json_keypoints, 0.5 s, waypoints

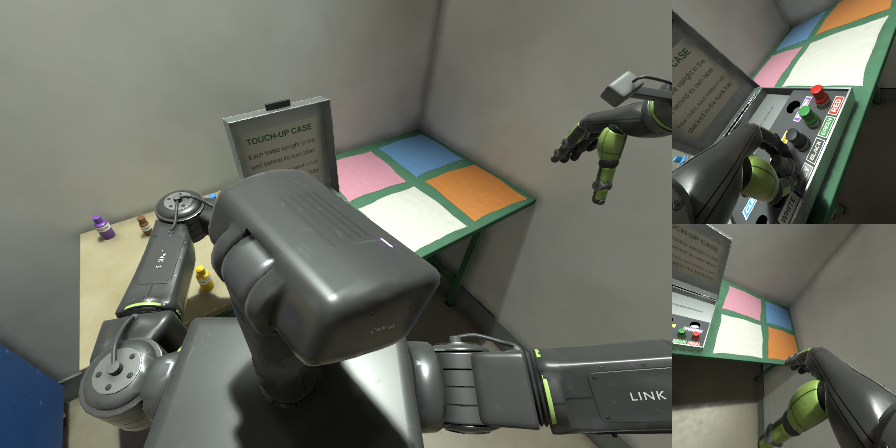R 315 -451 1197, 0 0 -100, 100 0 0, 96, tips 15 -12 123, 21 106 124, 4 106 125, -13 107 122, -28 104 102. L 408 -50 850, 2 0 -100, -100 4 -2, 18, tips 15 -30 124, 23 -65 125, 6 -62 125, -10 -42 56, -22 -42 51. Base. Camera -129 -58 1497, 73 1 -68, 1 -100 -1
{"right": {"points": [315.3, -451.0, 1316.9, 257.2, -450.8, 1197.0, 373.2, -450.8, 1196.9], "thumb": [14.9, -12.0, 123.1], "index": [21.1, 105.6, 124.2], "middle": [3.9, 106.3, 125.3], "ring": [-12.5, 106.7, 121.6], "little": [-28.2, 104.4, 102.2]}, "left": {"points": [405.8, -49.8, 969.6, 388.9, -49.5, 849.3, 427.0, -50.9, 850.0], "thumb": [15.2, -30.2, 124.3], "index": [23.5, -64.6, 125.4], "middle": [6.1, -62.1, 125.5], "ring": [-9.8, -42.4, 55.9], "little": [-22.0, -41.5, 50.8]}, "base": [0.0, 0.0, 0.000]}

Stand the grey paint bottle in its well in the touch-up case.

{"right": {"points": [314.7, -450.6, 1317.3, 256.6, -450.5, 1197.3, 372.6, -450.5, 1197.3]}, "left": {"points": [406.1, -50.5, 969.6, 383.0, -49.9, 849.2, 433.5, -51.8, 850.1], "thumb": [15.1, -22.2, 124.4], "index": [23.7, -72.4, 125.3], "middle": [6.1, -70.8, 125.6], "ring": [-9.8, -42.5, 57.3], "little": [-21.8, -41.1, 52.8]}, "base": [0.1, -0.3, -0.001]}
